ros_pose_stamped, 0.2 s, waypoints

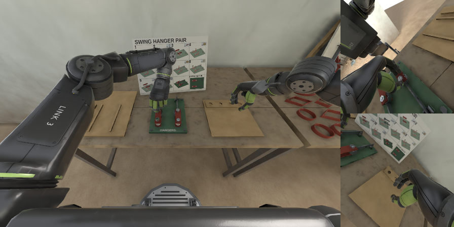R 435 -288 119, -1 -1 -100, 97 25 -1, 24, tips 15 27 124, 24 66 125, 6 66 125, -10 40 66, -21 39 59. L 477 60 63, -4 1 -100, 96 -29 -5, 22, tips 15 -28 124, 24 -65 125, 7 -65 125, -10 -41 64, -21 -40 58. Base. Head 0 50. Camera 100 -2 463, 64 0 -77, 0 -100 0
right_pose: {position: {x: 0.4351, y: -0.2876, z: 0.1193}, orientation: {x: -0.612, y: -0.791, z: 0.004, w: 0.000}}
right_gripper: {position: 0.0243}
right_thumb: {thumb_x: 0.0154, thumb_y: 0.0270, thumb_z: 0.1240}
right_index: {index_x: 0.0240, index_y: 0.0665, index_z: 0.1249}
right_middle: {middle_x: 0.0061, middle_y: 0.0663, middle_z: 0.1250}
right_ring: {ring_x: -0.0098, ring_y: 0.0404, ring_z: 0.0660}
right_little: {little_x: -0.0210, little_y: 0.0392, little_z: 0.0592}
left_pose: {position: {x: 0.4774, y: 0.0596, z: 0.0635}, orientation: {x: -0.803, y: -0.595, z: 0.014, w: 0.019}}
left_gripper: {position: 0.0219}
left_thumb: {thumb_x: 0.0154, thumb_y: -0.0282, thumb_z: 0.1242}
left_index: {index_x: 0.0237, index_y: -0.0651, index_z: 0.1250}
left_middle: {middle_x: 0.0065, middle_y: -0.0650, middle_z: 0.1250}
left_ring: {ring_x: -0.0098, ring_y: -0.0407, ring_z: 0.0642}
left_little: {little_x: -0.0213, little_y: -0.0395, little_z: 0.0584}
base: {forward: 0.0000, left: 0.0000, turn_left: 0.000}
head: {pan: -0.001, tilt: 0.871}

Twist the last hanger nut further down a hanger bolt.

right_pose: {position: {x: 0.4348, y: -0.2877, z: 0.1195}, orientation: {x: -0.612, y: -0.791, z: 0.004, w: 0.000}}
right_gripper: {position: 0.0242}
right_thumb: {thumb_x: 0.0154, thumb_y: 0.0266, thumb_z: 0.1240}
right_index: {index_x: 0.0240, index_y: 0.0664, index_z: 0.1249}
right_middle: {middle_x: 0.0069, middle_y: 0.0668, middle_z: 0.1252}
right_ring: {ring_x: -0.0098, ring_y: 0.0406, ring_z: 0.0660}
right_little: {little_x: -0.0215, little_y: 0.0393, little_z: 0.0586}
left_pose: {position: {x: 0.4753, y: 0.0583, z: 0.0796}, orientation: {x: -0.777, y: -0.629, z: 0.015, w: 0.019}}
left_gripper: {position: 0.0218}
left_thumb: {thumb_x: 0.0152, thumb_y: -0.0279, thumb_z: 0.1245}
left_index: {index_x: 0.0236, index_y: -0.0652, index_z: 0.1249}
left_middle: {middle_x: 0.0065, middle_y: -0.0643, middle_z: 0.1250}
left_ring: {ring_x: -0.0098, ring_y: -0.0407, ring_z: 0.0658}
left_little: {little_x: -0.0210, little_y: -0.0396, little_z: 0.0586}
base: {forward: 0.0001, left: -0.0002, turn_left: 0.000}
